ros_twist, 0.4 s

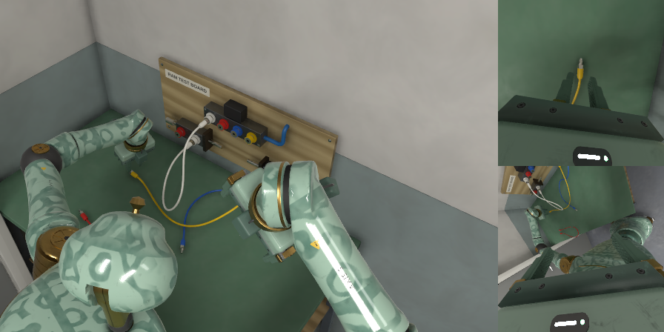R 329 -29 1326, 12 52 -85, 4 -86 -52, 110. L 438 674 841, -1 31 -95, 100 5 1, 28. Base. Camera 8 -418 1943, 45 55 -70, 79 -61 2

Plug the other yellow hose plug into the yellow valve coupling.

right_twist: {linear: {x: 0.000, y: 0.000, z: 0.000}, angular: {x: 0.00, y: 0.00, z: 0.00}}
right_gripper: {position: 0.110}
left_twist: {linear: {x: 0.001, y: 0.010, z: -0.086}, angular: {x: -0.11, y: -0.01, z: 0.36}}
left_gripper: {position: 0.028}
cmd_vel: {linear: {x: 0.000, y: 0.000}, angular: {z: 0.000}}
